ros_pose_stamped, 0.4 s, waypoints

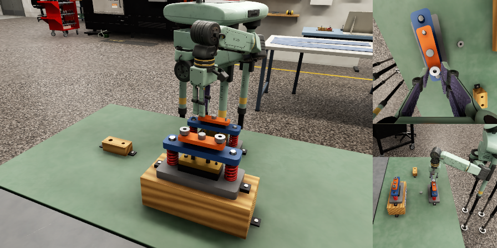R 569 337 139, 0 0 -100, 100 1 0, 27. Base. Camera 1247 817 505, -69 -56 -46, -63 77 1
pose: {position: {x: 0.5691, y: 0.3371, z: 0.1386}, orientation: {x: -0.704, y: -0.710, z: 0.000, w: 0.000}}
gripper: {position: 0.0267}
base: {forward: 0.0000, left: 0.0000, turn_left: 0.000}

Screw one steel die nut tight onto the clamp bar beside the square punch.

pose: {position: {x: 0.5691, y: 0.3371, z: 0.1366}, orientation: {x: -0.859, y: -0.513, z: 0.000, w: 0.001}}
gripper: {position: 0.0127}
base: {forward: 0.0001, left: 0.0002, turn_left: 0.000}
